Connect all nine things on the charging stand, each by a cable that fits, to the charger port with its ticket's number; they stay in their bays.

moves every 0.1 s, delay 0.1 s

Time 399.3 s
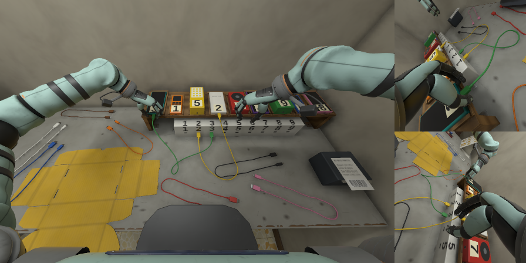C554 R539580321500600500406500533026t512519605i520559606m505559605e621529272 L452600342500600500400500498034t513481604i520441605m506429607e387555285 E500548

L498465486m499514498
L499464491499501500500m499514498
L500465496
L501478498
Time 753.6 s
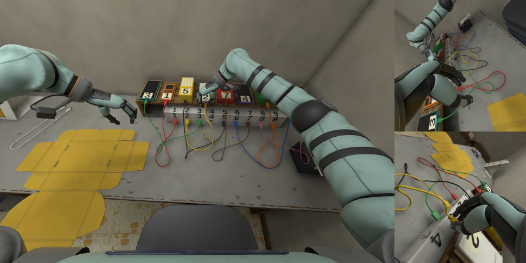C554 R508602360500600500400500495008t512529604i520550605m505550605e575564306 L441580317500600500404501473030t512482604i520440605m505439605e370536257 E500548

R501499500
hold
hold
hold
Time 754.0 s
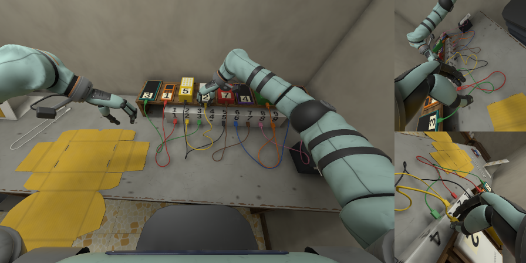C554 R508603361500600501400500495008t512529604i520550605m505550605e574564306 L441580317501600500404501473030t512482604i520440605m505439605e370536257 E500548

R502498499
R502498501
R501498503
R501498502
R502498501
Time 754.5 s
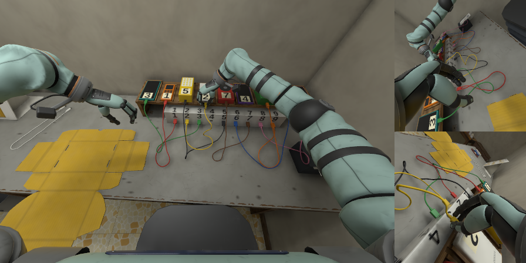C554 R508602362500600500400500495008t513529604i520550605m505550605e573564306 L441580317500600500404501473030t512482604i520440605m505439605e370536258 E500548

R503498501
R503499501
hold
hold
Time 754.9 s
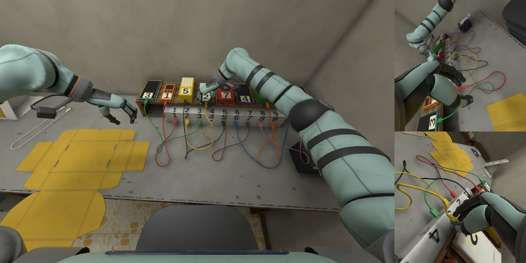C554 R509602362500600500400500495008t513529604i520550605m505550605e573564307 L441580317501600500404501473030t512482604i520440605m505439605e371536258 E500548

hold
hold
R502498502t500521491i498490497m499489494
R503499503500499500500t500523489i498489496m499488493
R503499503t500524489m500487493
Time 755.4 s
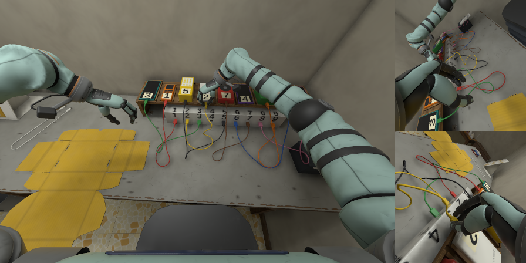C554 R509602363500600500400500495007t513530604i520550605m505550605e572564307 L441580317501600500404501473030t512482604i520440605m505439605e371536258 E500548

R502499504i498488495m500486493
hold
R502500503
hold
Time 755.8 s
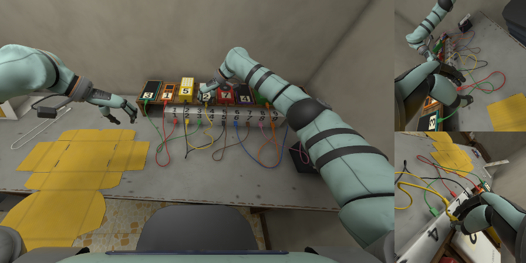C554 R509602364500600500400500494007t514530604i521550605m505550605e571563307 L441580317501600500404501473030t512482604i520440605m505439605e371536259 E500548

hold
hold
R502499503500504500500t501530485i497484494m499483491
R502499504500507501500t501531483i496483493m499482490
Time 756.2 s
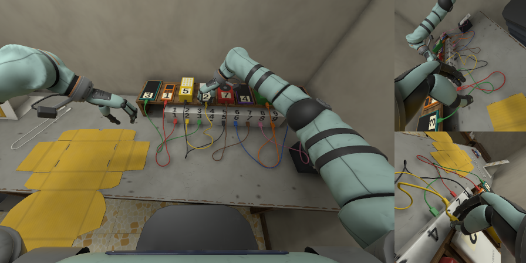C554 R509602364500600500400500496007t514530604i521550605m506550605e571563307 L441580317501600500404501473030t512482604i520440605m505439605e371536259 E500548

R503500505501507500500
R503500506501506500500t501532482i496484493
R503500507 L501499501
R503500506500501500500
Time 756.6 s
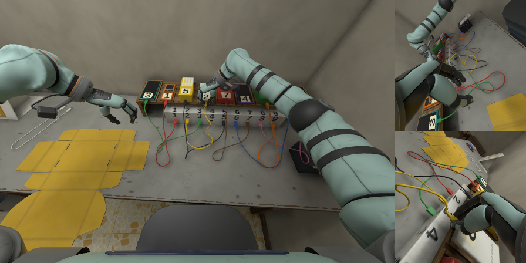C554 R509603365500600500400500504006t515531604i521550605m507550605e573564307 L441580318501600500404501473030t512482604i520440605m505439605e371536259 E500548

R505500505
R505500505
R503500505t499531483
R501500505t502532482i496483492m497483491
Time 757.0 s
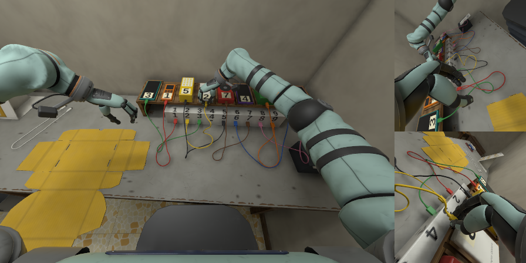C554 R509603366500600500400500503006t515531604i521550605m507550605e572564308 L441580318501600500404501473030t512482604i520440605m505439605e371536260 E500548

R501500505
hold
hold
R501499503
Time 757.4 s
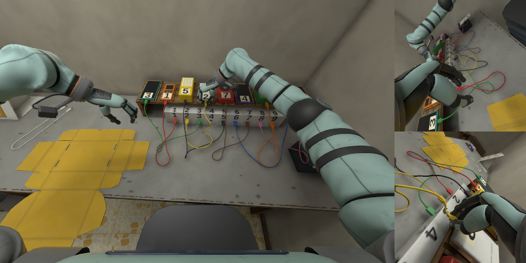C554 R508603366500600500400500503006t516531604i524550605m505550605e571564308 L441580318500600500404501473030t512482604i520440605m505439605e371537260 E500548

R502499500
R502499499
R501499498
hold
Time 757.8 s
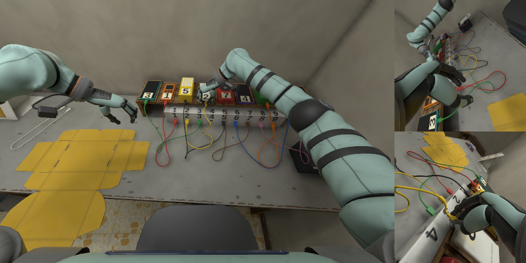C554 R509603364500600500400500504006t515531604i524550605m505550605e573564307 L441580318501600500404501473030t512482604i520440605m505439605e371536259 E500548

hold
Rt502526487i495487495m500487493
Rt501509497i498496499m500495498
Rt500499500i500501500m499500500
R501499499t500499500m499501500
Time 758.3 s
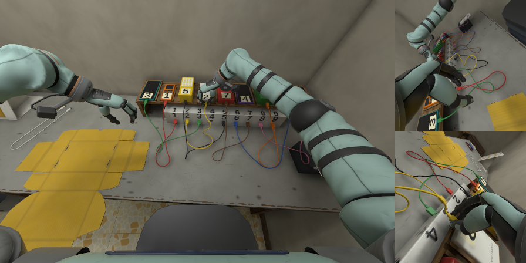C554 R509602364500600500400500504008t515530604i523550605m506550605e573564306 L441580317501600500404501473030t512482604i520440605m505439605e371536258 E500548

Rt500499500i501502500m499502500
Rt500499500i501502500m500503500
Rt499494500i500506500m499506500
Rt498489500i499509500m500511500
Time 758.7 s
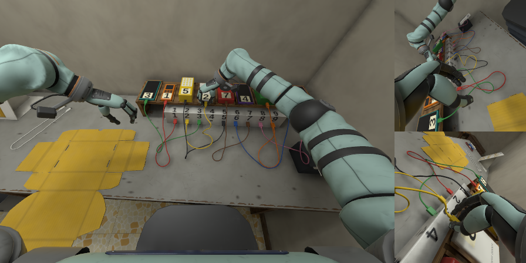C554 R509603364500600500400500504012t515527604i524553605m505552605e573564306 L441580317500600500404501473030t512482604i520440605m505439605e370536258 E500548

Rt498492500i497506500m500511500
Rm500510500
Ri497500500m500508500
hold
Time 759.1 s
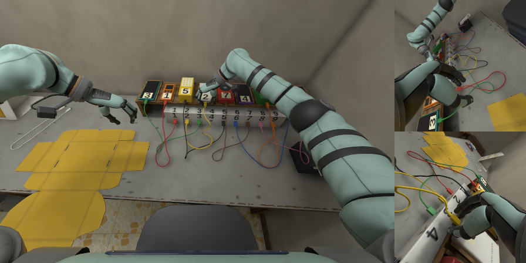C554 R509603364500600500400500504030t513519604i521560605m505562604e573564306 L441580317500600500404501473030t512482604i520440605m505439605e370536258 E500548

hold
Rm500502501
hold
Rm500501501
Rm500500501
hold
R501497499m500499501
R500484496m500499501
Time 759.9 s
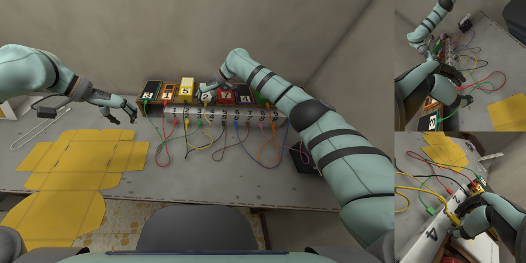C554 R509602364500600500400500504030t513518604i520560605m506563605e573564306 L441580317501600500404501473030t512482604i520440605m505439605e371536258 E500548

R500470494
R501464494m500498500
R501466494m500497499
R500479495
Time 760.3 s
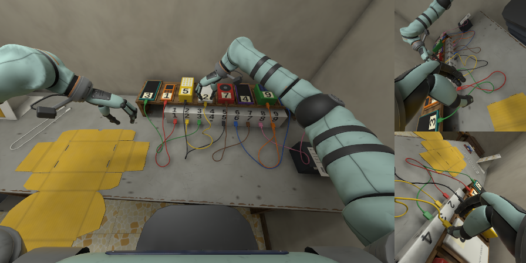C554 R508590362500600501400500504030t513518604i520560605m506562606e576557307 L441580317501600500404501473030t512482604i520440605m505439605e370536258 E500548

R501492498
R501498499
hold
R502498497
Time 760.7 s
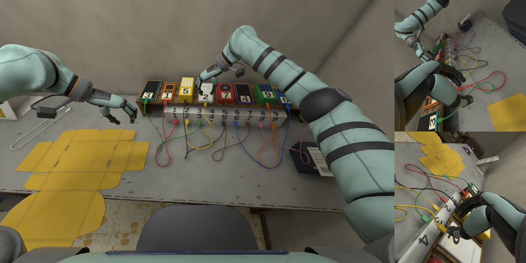C554 R508587362500600500400500504029t513518604i520560605m506560605e576556307 L441580317501600500404501473030t512482604i520440605m505439605e371536258 E500548

R506492491t500505499i500498500m500498500
R511485484500501500500t499502500i500499500m500499500
R518484475500503500500t500507499i500497500m500497500
R522486467500504500500t500499500i500501500m500500501e538494486
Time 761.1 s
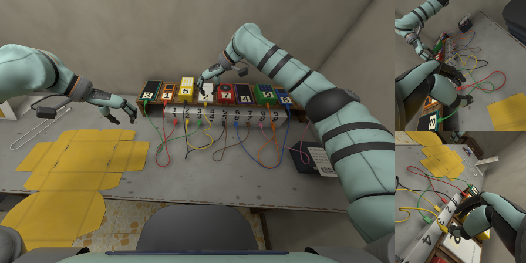C554 R511584358500600501400500505025t513521604i520558605m506559605e580555306 L441580317501600500404501473030t512482604i520440605m505439605e371536257 E500548

R523491462499506500500i500501500
R523496461499508500500i500501500m500501500
R522498461499508501500
R521498461499507501500
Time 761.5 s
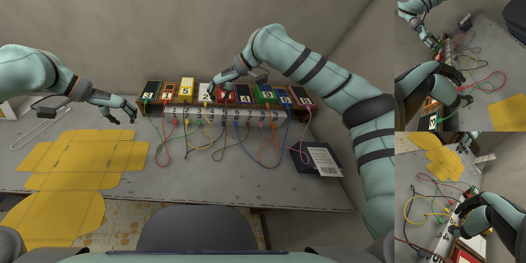C554 R520580343500600501401500514025t513521604i520559605m506558606e599553298 L441580317501600500404501473030t512482604i520440605m505439605e370536258 E500548

R518499467499506500500
R514499475499505500500
R508499486499503500500
hold
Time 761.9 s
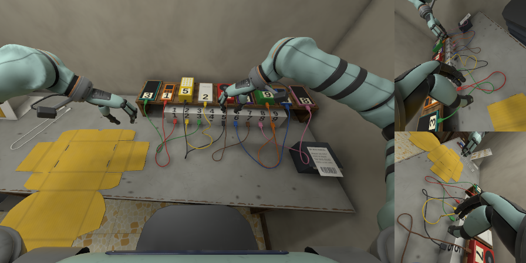C554 R528580329500600502403499525026t513520604i520559605m506559605e612551287 L441580317501600500404501473030t512482604i520440605m505439605e370536258 E500548

R500499499
hold
hold
hold
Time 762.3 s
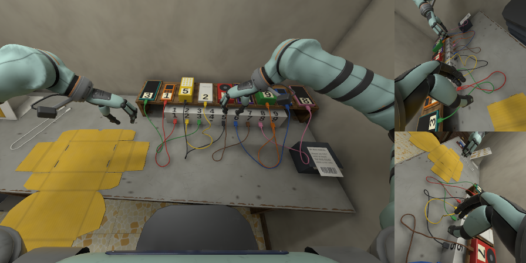C554 R528580328500600501403500525026t513520604i520559605m506559605e612551287 L441580317500600500404501473030t512482604i520440605m505439605e370536258 E500548

hold
R501498499
hold
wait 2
B498505499
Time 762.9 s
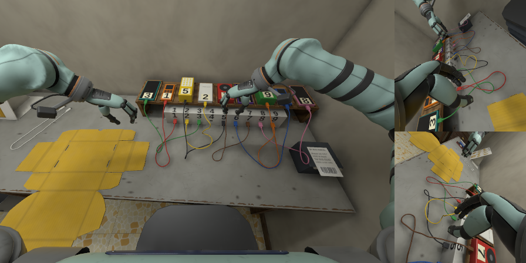C554 R528580328500600501403500525026t513520604i520559605m506559605e612551287 L441580317500600500404500473030t512482604i520440605m505439605e370536258 E500548

B495514498
B491523496
B487532495
R494497497 B483540494
